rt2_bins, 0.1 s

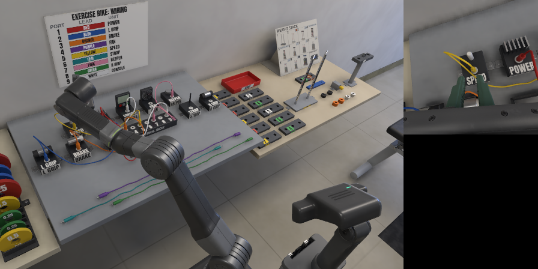R 792 225 133, 54 2 -84, -15 -98 -12, 19. Base. Camera -215 483 974, 54 -50 -68, -60 -79 12

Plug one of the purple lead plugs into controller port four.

0 118 128 135 140 140 117 211 128 128 128
